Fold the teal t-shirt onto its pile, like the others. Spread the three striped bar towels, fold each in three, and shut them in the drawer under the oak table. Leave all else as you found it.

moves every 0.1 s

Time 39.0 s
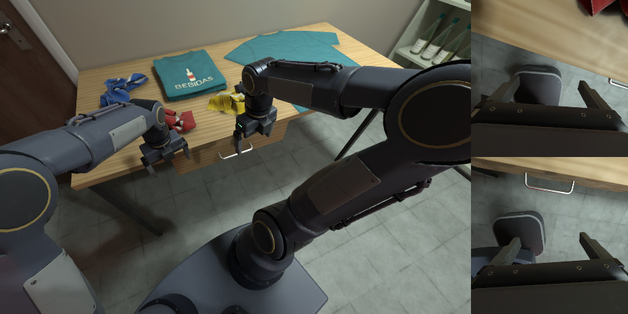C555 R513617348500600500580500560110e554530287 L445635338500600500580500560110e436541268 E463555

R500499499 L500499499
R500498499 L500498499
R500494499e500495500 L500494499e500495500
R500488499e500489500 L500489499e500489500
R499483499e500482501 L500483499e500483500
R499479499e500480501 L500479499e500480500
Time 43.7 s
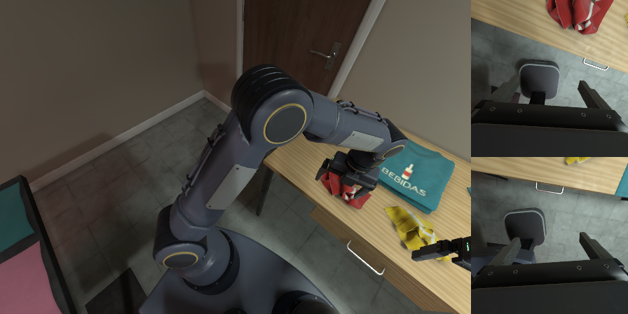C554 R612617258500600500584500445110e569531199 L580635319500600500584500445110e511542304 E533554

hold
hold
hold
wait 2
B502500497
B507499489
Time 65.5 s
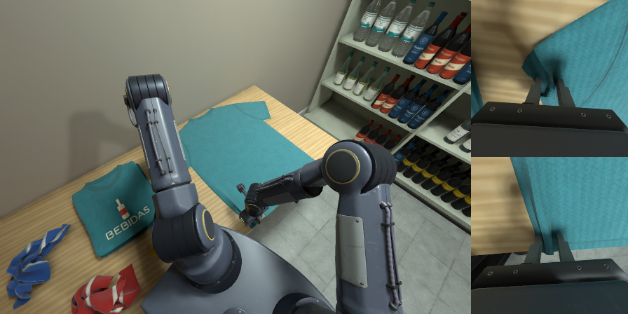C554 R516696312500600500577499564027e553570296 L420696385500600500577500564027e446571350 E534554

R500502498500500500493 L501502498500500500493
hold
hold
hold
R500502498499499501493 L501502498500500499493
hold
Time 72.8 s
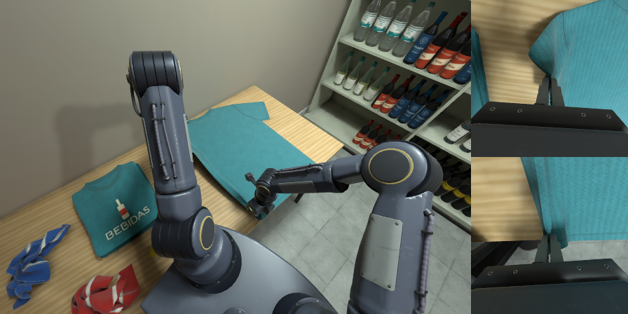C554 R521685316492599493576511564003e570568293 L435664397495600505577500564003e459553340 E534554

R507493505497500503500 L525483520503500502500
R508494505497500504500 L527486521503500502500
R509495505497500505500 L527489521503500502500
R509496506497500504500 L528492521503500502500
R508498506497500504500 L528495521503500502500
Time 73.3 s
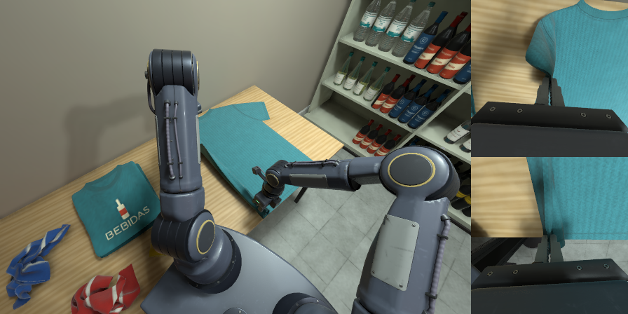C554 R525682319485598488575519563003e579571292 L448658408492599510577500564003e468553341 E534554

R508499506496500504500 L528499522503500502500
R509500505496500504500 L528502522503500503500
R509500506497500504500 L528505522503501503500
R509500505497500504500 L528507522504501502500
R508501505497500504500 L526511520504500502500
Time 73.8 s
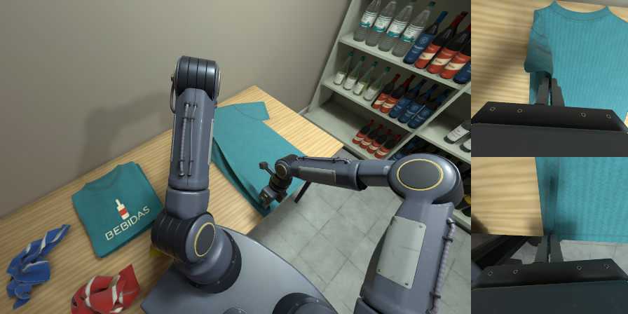C554 R529683323478596482574528562003e586577292 L462661420487598515577500564003e478559346 E534554

R507503505497500504500 L524514519503500502500
R507505505497500504500 L524518518503500502500
R507505504497500503500 L522521517503500502500
R506506504498500503500 L521524516
R506507504498500503500 L518527514502500501500
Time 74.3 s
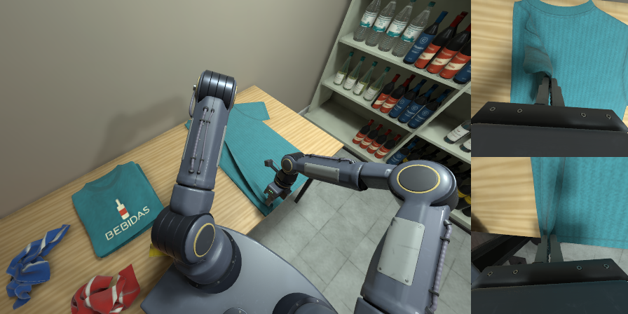C554 R532686326473593477572536560003e591583292 L474672430484597519577500564003e486571352 E534554

R504508502 L514529510502500501500
R504508502499500501500 L511530507502500501500
R503509500499500501500 L508530506
R502508500 L506527504
R501506500500500501500 L504522502501500500500
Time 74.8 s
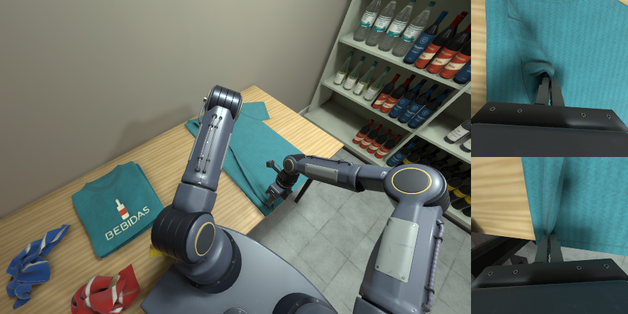C554 R534690327471592475571538559003e592589293 L478688434483596520577500564003e490585356 E534554

R500505499 L502516500
L501508499
hold
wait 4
R501499499500500500510 L500499498500500501510
R501499499500500500504 L500499499500500501504
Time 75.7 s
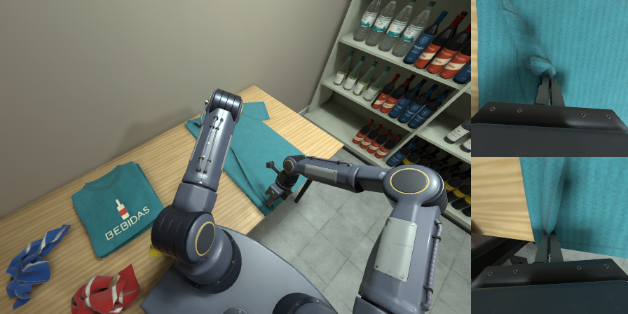C554 R534691327470592475571538559003e592590293 L479691434482596521577500564003e491589357 E534554

R501500499500500500510 L501499499500500500510
R501500500
hold
hold
hold
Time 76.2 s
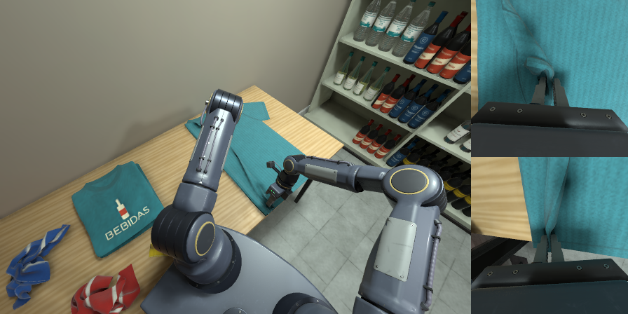C554 R534691327470592475571539559005e592590293 L479691434482596521577500564013e491589357 E534554

hold
hold
hold
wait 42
R500499499500500500508 L500499499500500500508
R501499499 L501499499
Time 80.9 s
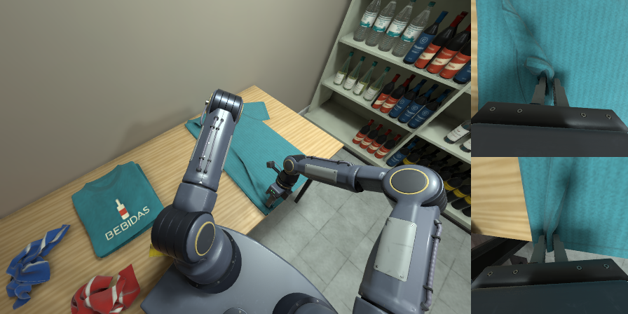C554 R534691327470592475571539559013e592590293 L479691434482596521577500564013e491589357 E534554

hold
L501499499
hold
hold
R500499499500500500505 L500499499501500500505
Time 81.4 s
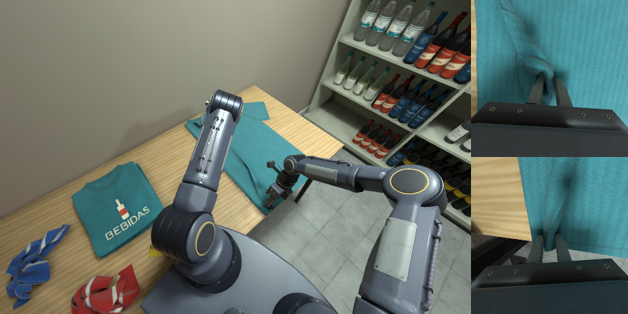C554 R534691327470592475571539559021e592590293 L479691434482596521577500564021e491589357 E534554

hold
hold
hold
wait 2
R506500503 L504498503501500501500
R511500508501500499500e504505499 L509498508502500502500
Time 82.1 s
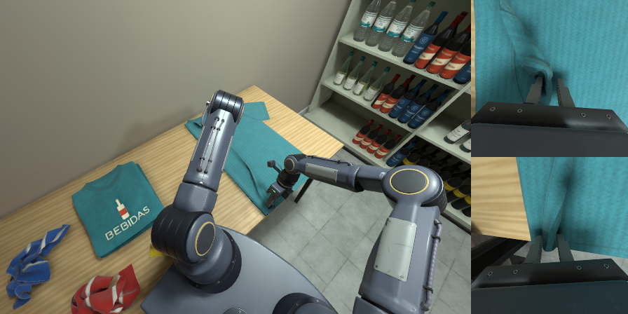C554 R536691329471592475571538559026e592590293 L480691436482596522577500564026e492590357 E534554

R517499513502500497500e503503499 L516498512504500504500
R520498515503500496500e502501499 L519498515506500505500
R522498516504500496500 L521497515507500506500
R521498515504500496505 L518497513507500506505
R517494513506500494500 L517494507505500504500
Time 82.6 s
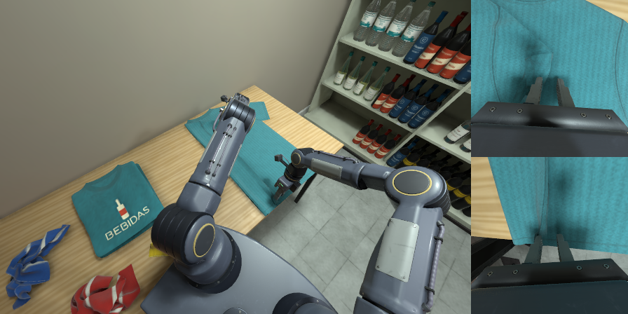C554 R546690337477595480573530561026e593590293 L489691443473591531576500564026e499597356 E534554

R514490511508500491511 L515490502502500501511
R511483509509500489500 L514481499
R510476508509500490505 L512475497499500499506
R508472506508500491500 L511471496
R507471504507500491503 L510471495499501499500
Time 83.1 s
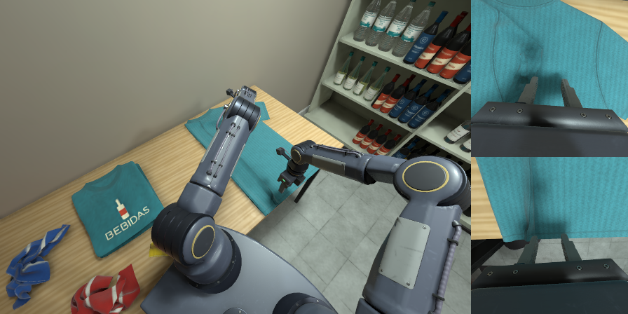C554 R551680341494600495576508564045e589577290 L496680443474591531577500564043e503593354 E534554

R504475502505500493500 L508474496499500499500
R502480501504500495500 L505480496499500499500
R501490499502500497500 L502489497
R501496499 L501495498499500500503
L500498498500500500500
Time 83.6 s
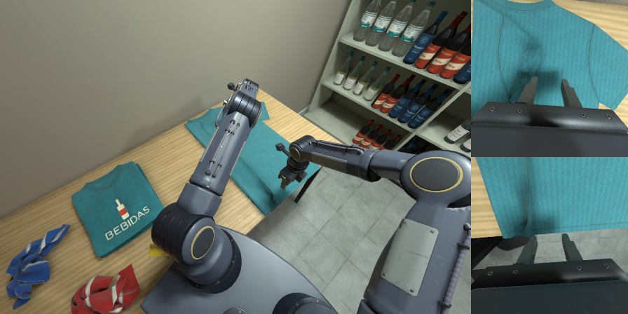C554 R552673342500600500577500564045e586569288 L498673442475592529577500564043e503588353 E534554

L500499498
hold
hold
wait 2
B503500498
B511499493
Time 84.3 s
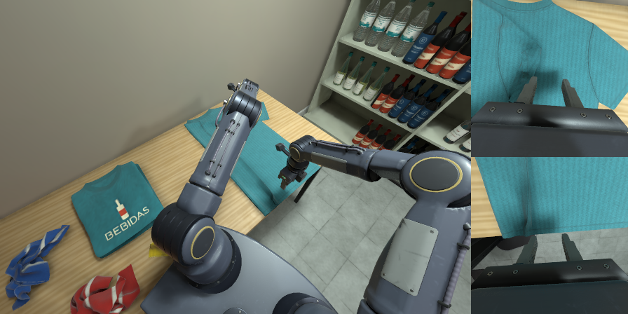C554 R552673342500600500577500564045e586569288 L498673442475592530577500564046e503587353 E534554

B523499485
B536498477
R502500500 B547497470
B554496466
B560496462
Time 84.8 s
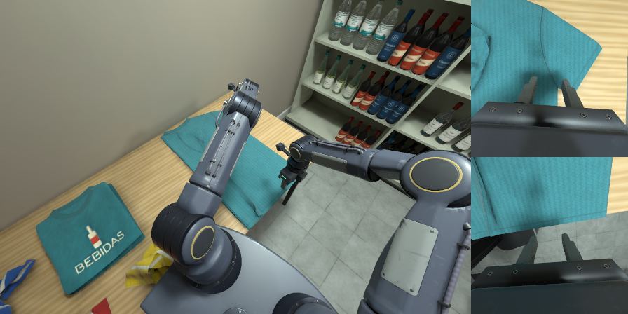C554 R552674342500600500577500564045e584570286 L498674442475592530577500564046e500588350 E534554

B560496461
B560495461
B557495464
B550496469
B540498474
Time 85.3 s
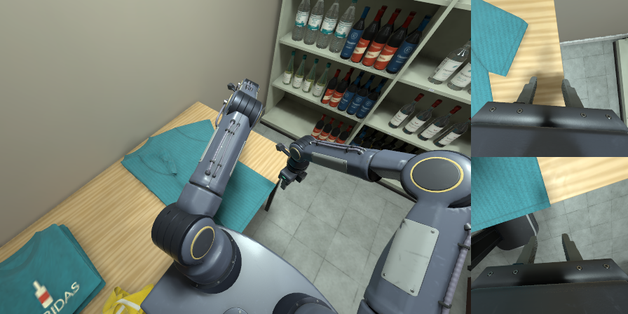C554 R551674341500600499577500564045e583569286 L497674441475592530577500564046e500587350 E534554

B529499480
B517499488
hold
hold
hold
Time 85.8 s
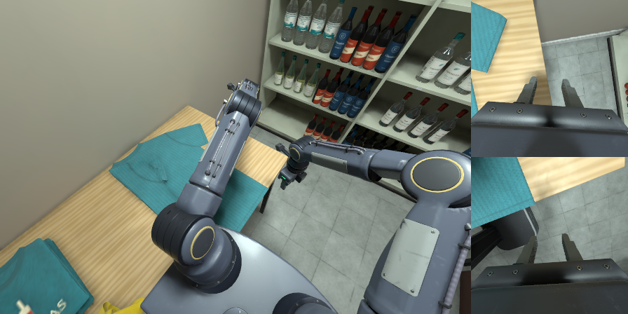C554 R552673342500600500577500564045e586569288 L497673442475592530577500564046e503587353 E534554

hold
hold
hold
hold
R497501499500499500500 L493501498500499499500
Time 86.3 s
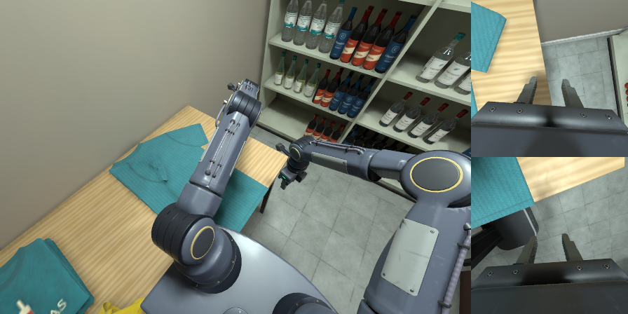C554 R552673342500600500577500564045e586569288 L498673442475592530577500564046e503587353 E534554

R493504500500498500497 L484503497499498498497
R487507501500496500500 L473507497498496498500
R484509502501495500500 L467509496497495497500
R481511502501494500500 L461511496496494496500
R479512502500494500500 L457511496496494496500
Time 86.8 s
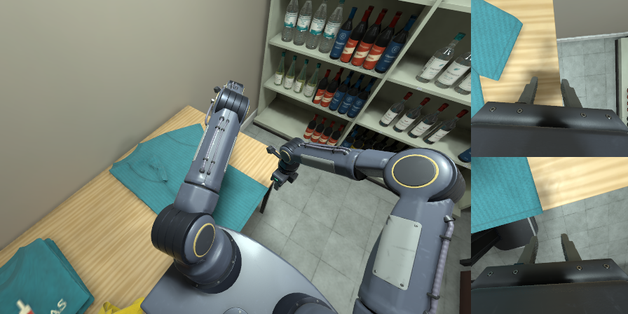C554 R544678343500600500571500570042e582572291 L481678441478595523571500570043e495587356 E534554

R478513502500494500500 L455512495496494496500
R479513502500494500497 L456512495496493495497
R479513502501493500500 L454512495496493495500
R479512502501493500500 L456512495496494496500
R480511502500494501500 L459511496497494496500
